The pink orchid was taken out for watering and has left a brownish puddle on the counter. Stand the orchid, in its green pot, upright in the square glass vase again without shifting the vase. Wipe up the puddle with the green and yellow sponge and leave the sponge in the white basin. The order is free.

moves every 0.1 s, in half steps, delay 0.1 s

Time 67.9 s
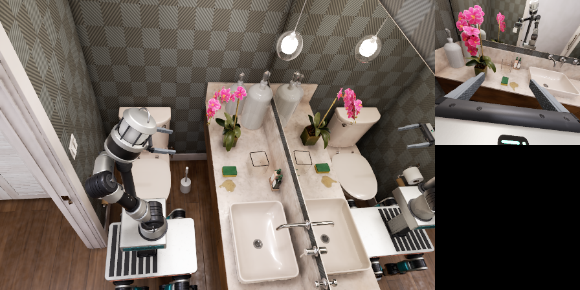C553 R480836497591537517519498402128e414786400

hold
R496494503502498500500
R493486509504496497500
R481468519509492494500
R469446534515486491500
R457424546520480488500
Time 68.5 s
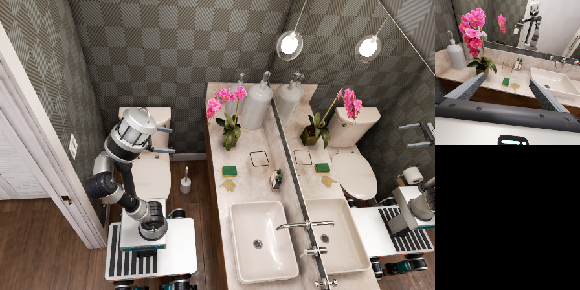C553 R478833499592535521522500402128e413786399

R449406555526474483497
R441396561528470483500
R435390562529470481500
R432388556530470483500
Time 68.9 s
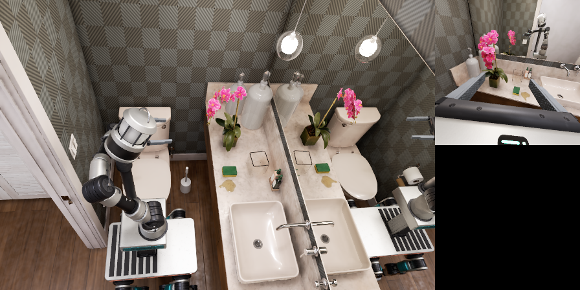C553 R470818508590523538536511407125e411788394

R431386550530470483500
R428384541530470483500
R426382533530472483500
R424382527528472485500
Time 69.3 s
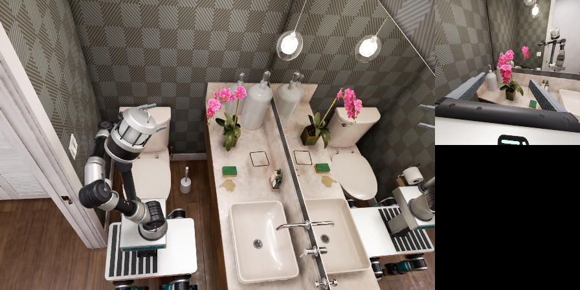C553 R459799516583507555552522418125e409790389

R423380523528472485496
R422380517528472485500
R422380509528474485500
R421380501528474485500
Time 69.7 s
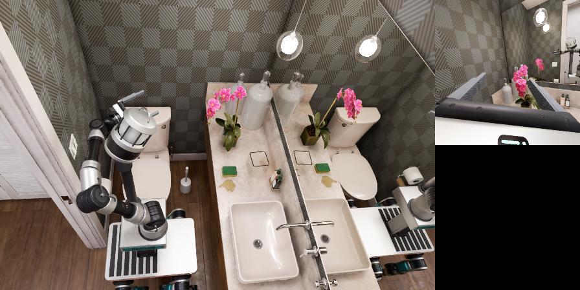C553 R446779520574491567566529431121e407792385

R424380493528474485500
R423380487526474485500
R422382483526474485497
R423382477526476485500
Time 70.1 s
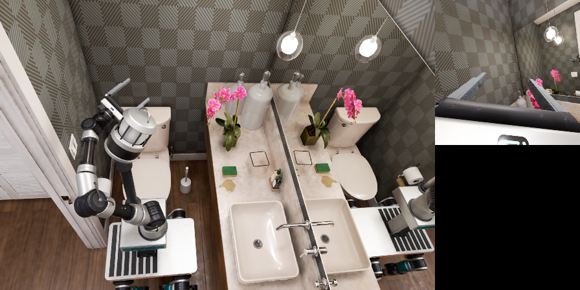C553 R433759519562475574578532446118e406794381

R424382470526476483500
R429384463526476483500
R430384457524476484500
R431386453524478486500
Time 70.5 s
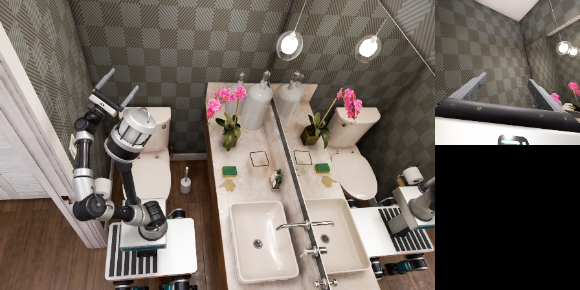C553 R421740514549459577587531462118e405796377

R432386449524478486497
R437388442524480484500
R440388435522480484497
R442392431521482482500
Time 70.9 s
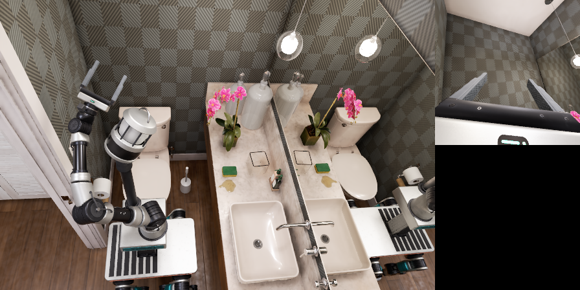C553 R410721506535446576593528477114e406797374

R445394426521482482500
R448396422521484482500e497510482
R451396417519484482497e499508482
R456398410519484482500e503506481
